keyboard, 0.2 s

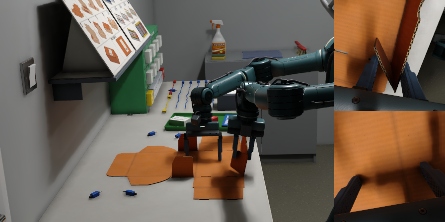R 88 651 1675, -2 97 -25, -100 0 9, 98. L 204 605 1562, -14 99 1, 98 14 -11, 35. Base. Camera 667, -2 28 96, 100 6 0

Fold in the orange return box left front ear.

L> r25 s4 z7
